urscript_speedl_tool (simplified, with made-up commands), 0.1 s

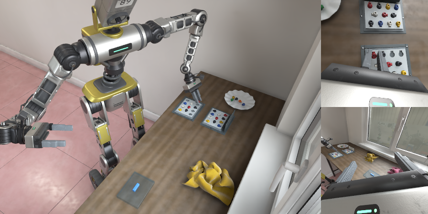R -310 726 639, 99 7 7, 9 -36 -93, 110. L 272 1034 1222, 43 80 -43, -71 0 -70, 16. Base. Camera 1821, 3 67 74, 100 -4 0

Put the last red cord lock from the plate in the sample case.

right: speedl(in_tool([0.000, 0.000, 0.000, 0.00, 0.00, 0.00]), a=5)
right: rq_move(0)
left: speedl(in_tool([-0.028, -0.002, 0.042, 0.03, 0.00, -0.03]), a=5)
left: rq_move(232)
set_base([0.000, 0.000, 0.00])
